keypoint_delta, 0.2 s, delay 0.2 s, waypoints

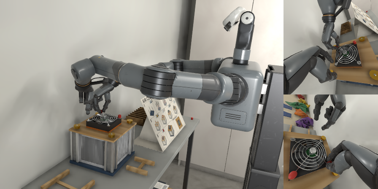R -172 468 1240, 0 100 0, -93 0 -36, 6, tips 17 35 123, 24 55 125, 6 58 124, -14 43 56. L -209 415 1103, 0 100 0, 13 0 -99, 19, tips 17 -21 124, 26 -71 126, 6 -44 75, -13 -41 66. Base. Camera 697, 2 29 96, 100 -6 0

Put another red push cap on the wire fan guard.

R500500501505500500495500496t500497500i500502500m500504500r500500500 L499500499503500497502500506t501500500i500500500m500500499r500500500 B500500500
